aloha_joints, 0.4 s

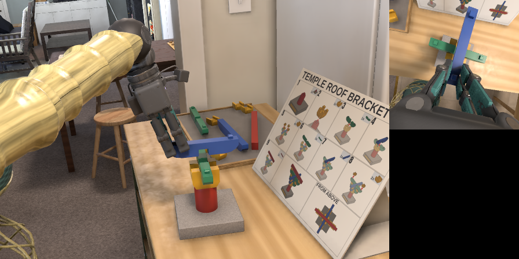R joints 108 77 83 135 84 88 67, 568 -345 195, 29 -5 -96, -16 -99 0, 19. Torso joints 642. Camera 400 -1164 560, 23 90 -38, 96 -28 -7
[1.887, 1.342, 1.441, 2.351, 1.473, 1.530, 1.165, 0.17, 0.642]

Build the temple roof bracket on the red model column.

[1.879, 1.347, 1.432, 2.356, 1.458, 1.522, 1.166, 0.10, 0.643]
